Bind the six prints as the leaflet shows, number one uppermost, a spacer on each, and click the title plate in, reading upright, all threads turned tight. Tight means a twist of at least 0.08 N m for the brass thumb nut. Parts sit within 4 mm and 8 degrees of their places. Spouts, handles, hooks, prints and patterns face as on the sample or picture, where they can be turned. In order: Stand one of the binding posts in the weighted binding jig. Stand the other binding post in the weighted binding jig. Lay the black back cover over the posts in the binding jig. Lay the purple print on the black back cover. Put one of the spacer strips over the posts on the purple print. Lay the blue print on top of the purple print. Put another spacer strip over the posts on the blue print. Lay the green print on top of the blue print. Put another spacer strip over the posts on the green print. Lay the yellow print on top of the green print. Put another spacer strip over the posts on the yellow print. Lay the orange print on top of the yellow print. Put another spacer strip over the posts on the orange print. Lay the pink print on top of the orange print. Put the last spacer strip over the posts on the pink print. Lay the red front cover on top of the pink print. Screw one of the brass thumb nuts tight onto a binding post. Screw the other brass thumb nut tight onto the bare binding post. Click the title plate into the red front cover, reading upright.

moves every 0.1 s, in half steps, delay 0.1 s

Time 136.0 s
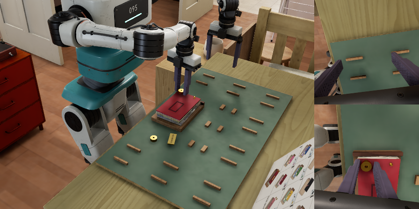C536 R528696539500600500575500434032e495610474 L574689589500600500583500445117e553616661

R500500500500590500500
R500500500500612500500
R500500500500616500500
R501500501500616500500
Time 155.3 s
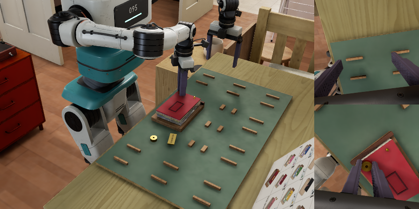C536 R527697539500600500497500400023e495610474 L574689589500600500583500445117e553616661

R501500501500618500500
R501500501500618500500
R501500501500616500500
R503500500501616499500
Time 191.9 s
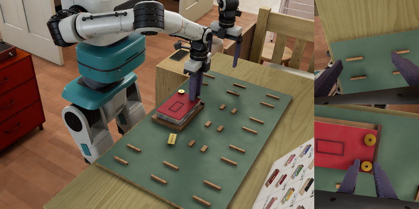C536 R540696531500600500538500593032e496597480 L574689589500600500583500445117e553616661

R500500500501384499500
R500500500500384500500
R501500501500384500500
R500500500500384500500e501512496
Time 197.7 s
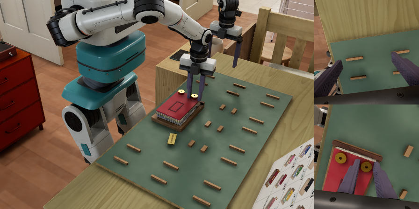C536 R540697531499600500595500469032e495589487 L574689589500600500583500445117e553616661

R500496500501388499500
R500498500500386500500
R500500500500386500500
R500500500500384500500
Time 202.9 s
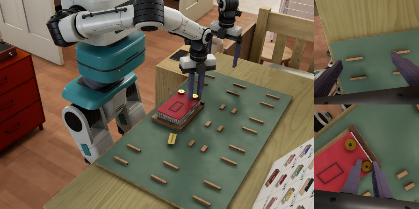C536 R540697531500600500600500502023e495590485 L574689589500600500583500445117e553616661

R500506500500568500500
R500506500500524500500
hold
hold
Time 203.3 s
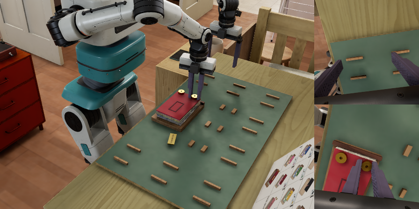C536 R540697531500600500592500461023e495588487 L574689589500600500583500445117e553616661

R500506500500498500510
R500506500500498500509
hold
hold
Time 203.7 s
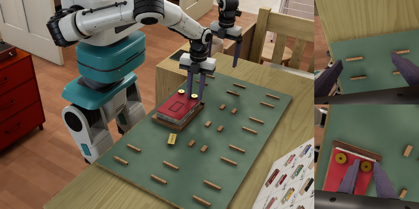C536 R540697531500600500592500462033e495589487 L574689589500600500583500445117e553616661

R499498499500474500500
R499496499500428500500
R500496500500398500500
R501498501500388500500
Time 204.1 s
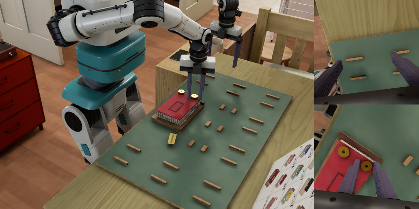C536 R540697531500600500600500507032e495591484 L574689589500600500583500445117e553616661

R500498500500388500500
R500500500500388500500
R500500500500388500500
R500500500500388500500
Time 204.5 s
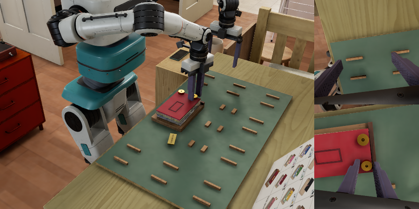C536 R540696531500600500560500580032e495597480 L574689589500600500583500445117e553616661

R500500500500388500500e499516489
R500500500500388500500
R500500500500386500500
R500502500500386500500
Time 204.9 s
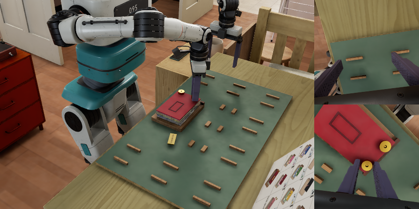C536 R540696531500600500478500598032e495601478 L574689589500600500583500445117e553616661

R500500500500388500500
R499500501500388500500
R500500500500410500481e500506497
R500500500500450500500
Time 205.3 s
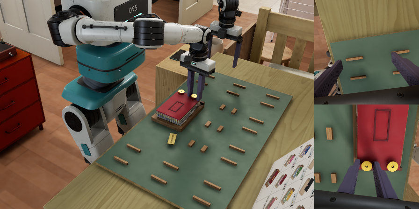C536 R540696531500600500415500553032e495604476 L574689589500600500583500445117e553616661

R500500500500506500500
R500500500500568500500
R500502500500604500500
R500500500500614500500
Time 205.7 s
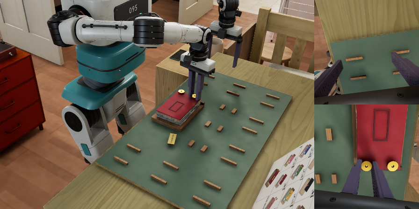C536 R540696531500600500441500581023e495602477 L574689589500600500583500445117e553616661

R500500500500614500500
R500500500500616500500e501480511
R500502500500618500500
R500504500500616500500
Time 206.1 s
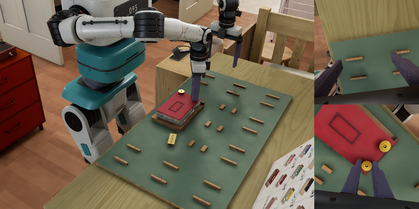C536 R540697531500600500524500597024e496599479 L574689589500600500583500445117e553616661

R500504500500616500500
R500506500500616500500e501478517
R500506500500616500500
R500506500500618500500
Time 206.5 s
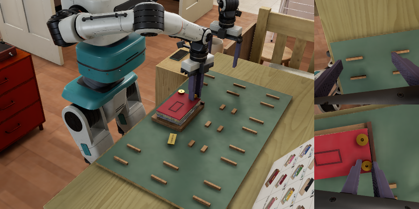C536 R540697531500600500584500554024e495595481 L574688589500600500583500445117e553616661

R500504500500618500500
R501504501500616500500
R501502501500590500500
R500502500500544500500
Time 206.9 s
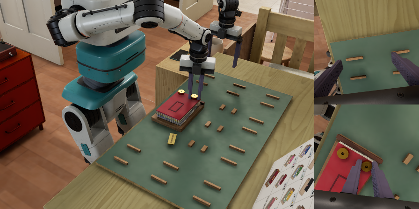C536 R540697531500600500596500473024e495590485 L574689589500600500583500445117e553616661

R500502500500514500500
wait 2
R501502499500502500510
R501502499500502500509
hold
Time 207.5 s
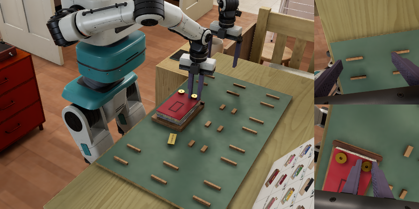C536 R540697531500600500593500463023e495589486 L574689589500600500583500445117e553616661

hold
R500492500
R499478501
R497472494500490500500
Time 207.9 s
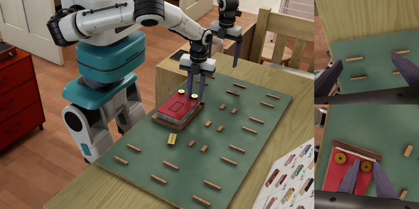C536 R540696531500600500592500462032e495588486 L574689589500600500583500445117e553616661

R494474486500474500500
R490482475500454500500
R484490464500434500500
R481496459500422500500
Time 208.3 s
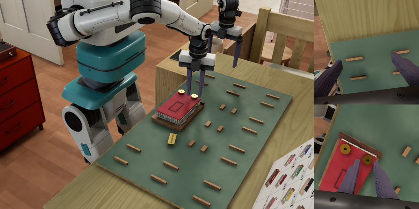C536 R538691527500600500599500487032e491587479 L574689589500600500583500445117e553616661

R481500456500420500500
R479502454500420500500
R479500457500418500500
R481500456499418501500
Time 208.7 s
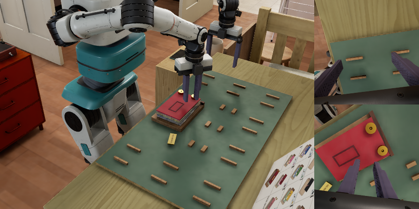C536 R534691518500600500592500540032e487589471 L574689589500600500583500445117e553616661

R479500454499418501500
R481500456500418500500e470508459
R479500457500418500500e470504465
R481500456500418500500
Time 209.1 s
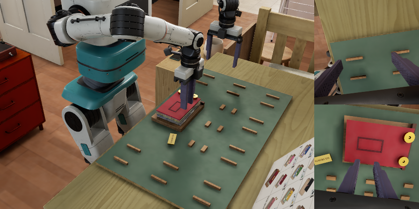C536 R529691508500600500544500590032e479591459 L574689589500600500583500445117e553616661

R481500456500420500500
R481500456500420500500
R481500456499418501500
R479500457499418501500
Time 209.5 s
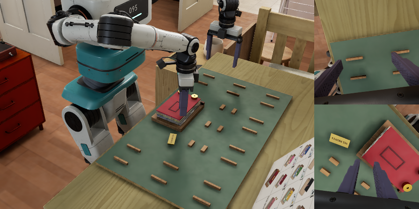C536 R525691499500600500492500600032e473594453 L574689589500600500583500445117e553616661

R478500456500418500500e463506472
R479500454500418500500
R481500456500418500500
R481502459500422500500
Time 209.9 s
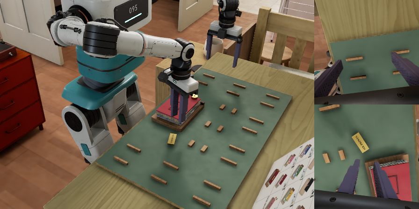C536 R520691488500600500429500571032e463597445 L574689589500600500583500445117e553616661

R482504460500428500500
R486516468499440501500
R492536479499460501500e495514493
R495542488500478500500
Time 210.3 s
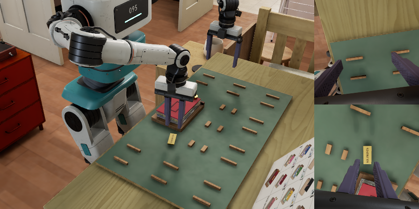C536 R516694480500600500404500528032e458600441 L574688589500600500583500445117e553616661

R498534496
R499522499
hold
R501502501
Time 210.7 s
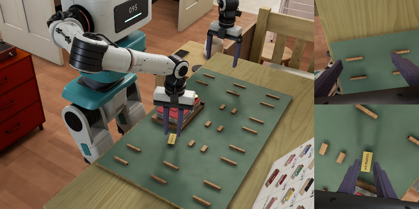C536 R516700479500600500403500522032e459602441 L574689589500600500583500445117e553616661

hold
R500500500
R500504500
R500512500500498500500
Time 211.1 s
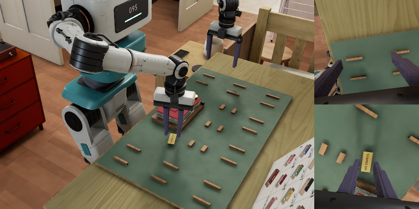C536 R516700479500600500403500522032e459603441 L574689589500600500583500445117e553616661

R500520500
R501524501
R500520500
R500514500
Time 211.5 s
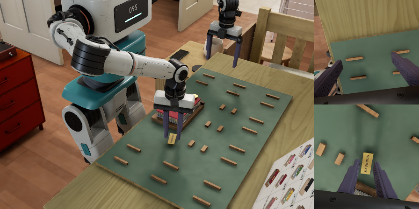C536 R516704479500600500402500521032e460605441 L574689589500600500583500445117e553616661

R500508500
hold
hold
R500500500500500500481
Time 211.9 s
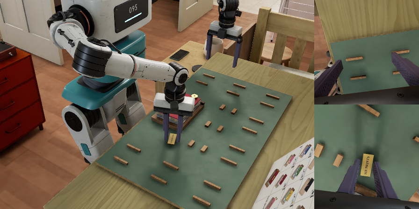C536 R516706479500600500402500522032e460606441 L574689589500600500583500445117e553616661

hold
hold
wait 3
R500498500
R500486500
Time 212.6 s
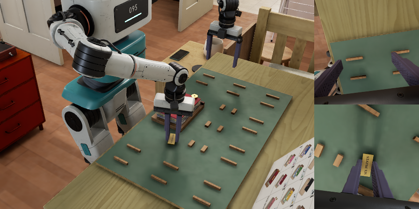C536 R516706479500600500402500522023e460606441 L574689589500600500583500445117e553616661

R500472500
R500452506500502500500
R502438513500504500500
R505446534499510501500e512466514
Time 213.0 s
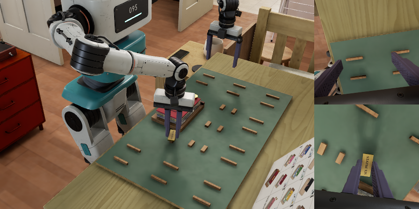C536 R516698480500600500403500523023e458601441 L574689589500600500583500445117e553616661

R507462561499516501500e534470525
R510480582500522500500e550480534
R512494594500526500500e560488541
R512500597500528500500e563492546
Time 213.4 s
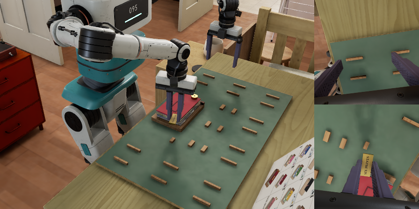C536 R518691494500600499407500536023e469596449 L574689589500600500583500445117e553616661

R512502591501526499500e559492551
R511504577503522500500e549498544
R509506562503518500500
R503510538
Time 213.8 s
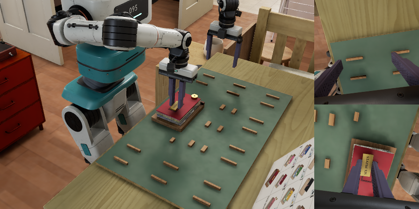C536 R521692513500600500415500552023e481595459 L574688589500600500583500445117e553616661

R502512515500504500500
R500510503
R500504500
hold
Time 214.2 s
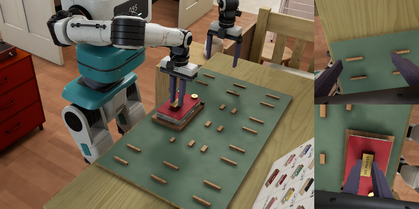C536 R521694517499600500417500555023e482596460 L574689589500600500583500445117e553616661

hold
R500504500
R501508501501502499500
R501510501
R500510500
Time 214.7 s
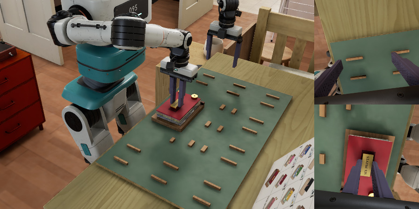C536 R521695517500600500417500556023e482597460 L574689589500600500583500445117e553616661

R500508500
R501506501
R500506500
R500506500
